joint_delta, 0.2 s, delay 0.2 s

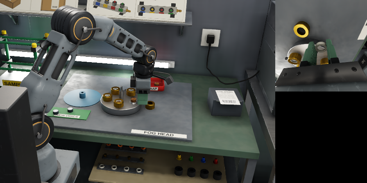R joints 37 28 97 0 55 -134, 442 -283 76, 0 0 -100, -99 -13 0, 27. Torso joints 454. Base. Camera -670 -404 698, 88 11 -47, 14 -99 3

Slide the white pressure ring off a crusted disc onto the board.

R537546513498441464495 B500500500
